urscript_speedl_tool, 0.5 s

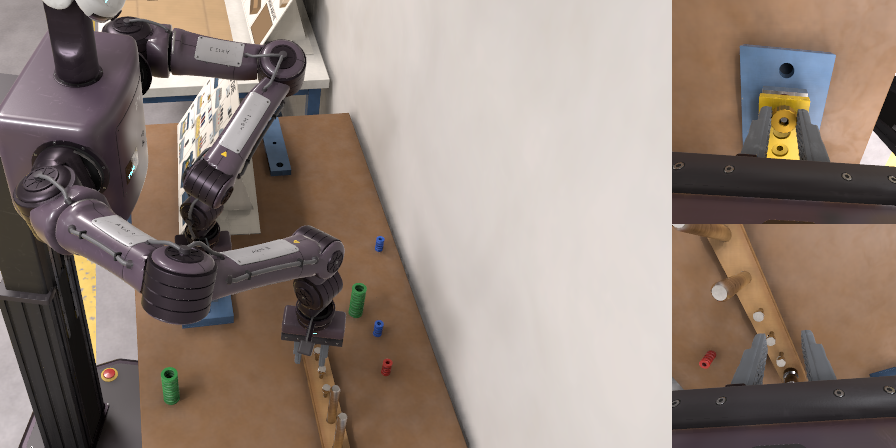R 58 1250 903, 0 100 0, -100 0 8, 34. L -168 1314 1138, 0 100 0, -98 0 -21, 24. Base. Camera 1401, 6 70 71, 100 -8 0

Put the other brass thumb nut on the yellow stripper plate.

speedl(in_tool([0.000, 0.000, 0.000, 0.00, 0.00, 0.00]), a=5) # right
rq_move(176) # right
speedl(in_tool([0.000, 0.000, 0.005, 0.00, 0.00, 0.04]), a=5) # left
rq_move(255) # left
set_base([0.000, 0.000, 0.000])
